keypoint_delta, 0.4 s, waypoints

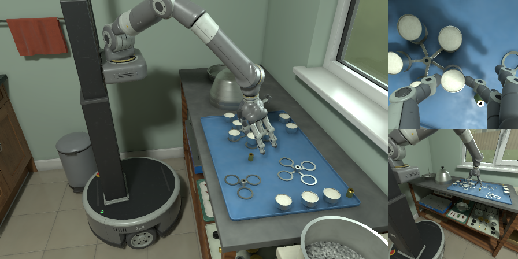R 235 669 998, 15 99 8, 49 0 -87, 47, tips 0 -36 176, 30 96 176, 0 33 178, -30 96 176. Base. Camera 1508, -1 54 84, 100 2 0

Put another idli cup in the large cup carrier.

R500518500507500488493500512t500510498i500500500m500484496r500500500
